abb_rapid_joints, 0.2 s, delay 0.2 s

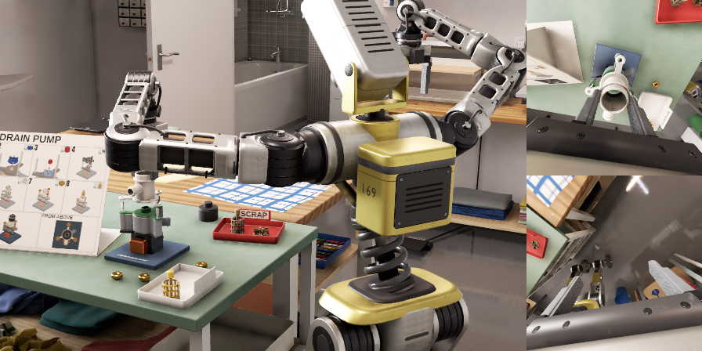R joints 145 62 -112 95 -63 115 -146, 370 -350 359, 0 0 -100, 0 -100 0, 110. L joints 97 63 -81 92 -86 106 -25, 450 355 210, 0 0 -100, -83 -56 0, 45. Torso joints 444. Base. Camera -1224 960 704, 84 -46 -27, -48 -88 0
T_ROB_R: MoveAbsJ [144.9,62.4,-112.4,94.8,-62.8,114.7,-146.5], vmax, fine, tool0;
T_ROB_R: g_MoveTo 110.0;
T_ROB_L: MoveAbsJ [97.1,62.7,-80.6,92.4,-85.9,105.8,-25.4], vmax, fine, tool0;
T_ROB_L: g_MoveTo 44.8;
Set_torso [444.2];
Set_base [0.0,0.0,0.0];

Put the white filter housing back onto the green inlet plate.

T_ROB_L: MoveAbsJ [94.5,63.9,-81.2,94.1,-87.2,102.4,-25.3], vmax, fine, tool0;
T_ROB_L: g_MoveTo 35.1;
Set_base [0.0,0.1,0.0];
